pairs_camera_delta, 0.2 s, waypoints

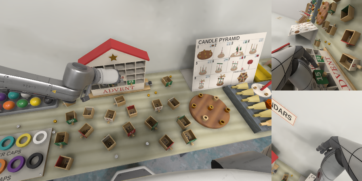R 224 -354 361, 0 60 80, -18 -79 59, 104, tips 9 -10 133, 25 112 135, 7 113 135, -11 113 131. L -118 -44 673, -11 5 99, -98 16 -11, 33, tips 13 -16 134, 16 -85 135, 7 -47 77, -11 -43 69. Base. Camera 658, 0 -60 -80

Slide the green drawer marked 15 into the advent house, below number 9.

R: position x=+0 y=+0 z=+0 | L: position x=+6 y=+20 z=-11 grip=-1 thumb thumb_x=+0 thumb_y=+0 thumb_z=+0 index index_x=+0 index_y=+0 index_z=+0 middle middle_x=+0 middle_y=+0 middle_z=+3 ring ring_x=+0 ring_y=+0 ring_z=+1 | base forward=+0 left=+0 turn_left=+0.0
